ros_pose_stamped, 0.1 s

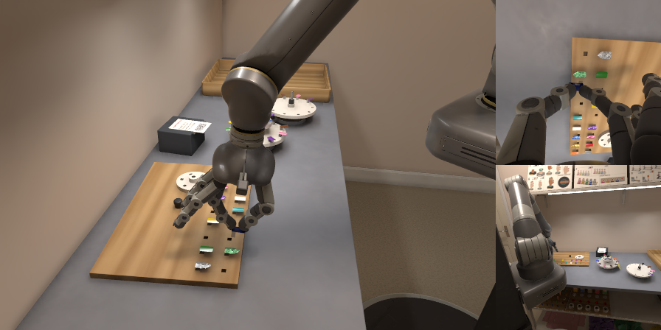R 348 477 101, 6 6 -100, 73 68 9, 3, tips 0 -16 176, 30 108 169, 0 11 178, -30 108 169. Base. Camera -113 880 580, 63 -59 -50, -67 -74 2
pose: {position: {x: 0.3476, y: 0.4766, z: 0.1006}, orientation: {x: 0.397, y: 0.917, z: 0.040, w: 0.016}}
gripper: {position: 0.0035}
thumb: {thumb_x: 0.0000, thumb_y: -0.0157, thumb_z: 0.1757}
index: {index_x: 0.0303, index_y: 0.1082, index_z: 0.1694}
middle: {middle_x: 0.0000, middle_y: 0.0111, middle_z: 0.1779}
ring: {ring_x: -0.0303, ring_y: 0.1082, ring_z: 0.1694}
base: {forward: 0.0000, left: 0.0000, turn_left: 0.000}

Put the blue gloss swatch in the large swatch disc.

pose: {position: {x: 0.3760, y: 0.4221, z: 0.1090}, orientation: {x: 0.396, y: 0.917, z: 0.032, w: 0.014}}
gripper: {position: 0.0005}
thumb: {thumb_x: 0.0000, thumb_y: -0.0114, thumb_z: 0.1743}
index: {index_x: 0.0303, index_y: 0.1026, index_z: 0.1725}
middle: {middle_x: 0.0000, middle_y: 0.0045, middle_z: 0.1750}
ring: {ring_x: -0.0303, ring_y: 0.1037, ring_z: 0.1725}
